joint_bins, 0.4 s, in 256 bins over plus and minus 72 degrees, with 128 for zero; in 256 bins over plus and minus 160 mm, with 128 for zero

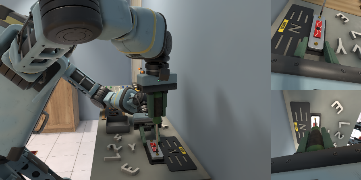R joints -15 121 45 118 -72 76 -49, 442 -317 164, 1 0 -100, -99 -14 -1, 29. L joints 74 1 -62 80 -103 52 -44, 457 -212 20, -8 -86 -50, -99 10 -1, 42. Torso joints 378. Base. Camera 235 -927 381, 22 95 -22, 97 -23 -1

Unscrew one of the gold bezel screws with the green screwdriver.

133 131 121 129 131 123 208 0 128 128 128 128 128 128 128 70 128 128 128 128
